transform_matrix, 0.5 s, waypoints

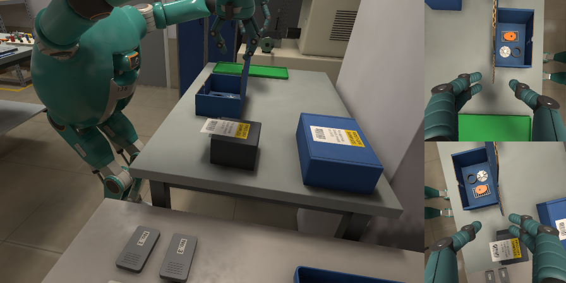R 615 -160 1086, -1 33 -94, 100 -3 -2, 47, tips 0 -33 145, 12 31 146, -12 31 146. L 584 176 1082, 6 -34 -94, -99 -14 -1, 47, tips 0 33 146, 12 -31 146, -12 -31 147. Base. Camera 793 -833 1246, -27 80 -54, 94 34 3
right matrix: 0.031 1.000 -0.006 0.615 0.942 -0.027 0.334 -0.160 0.333 -0.016 -0.943 1.086; gripper: 0.047; thumb: 0.000 -0.033 0.145; index: 0.012 0.031 0.146; middle: -0.012 0.031 0.146
left matrix: 0.131 -0.990 0.061 0.584 -0.931 -0.143 -0.336 0.176 0.342 -0.013 -0.940 1.082; gripper: 0.047; thumb: 0.000 0.033 0.146; index: 0.012 -0.031 0.146; middle: -0.012 -0.031 0.147
base: 0.000 0.000 0.000

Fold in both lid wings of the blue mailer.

right matrix: -0.110 0.993 -0.045 0.628 0.934 0.119 0.337 -0.135 0.340 -0.005 -0.941 1.065; gripper: 0.030; thumb: 0.000 -0.024 0.145; index: 0.012 0.023 0.146; middle: -0.012 0.022 0.146
left matrix: 0.131 -0.990 0.061 0.585 -0.931 -0.143 -0.336 0.165 0.342 -0.012 -0.940 1.057; gripper: 0.030; thumb: 0.000 0.024 0.145; index: 0.012 -0.023 0.146; middle: -0.012 -0.023 0.146
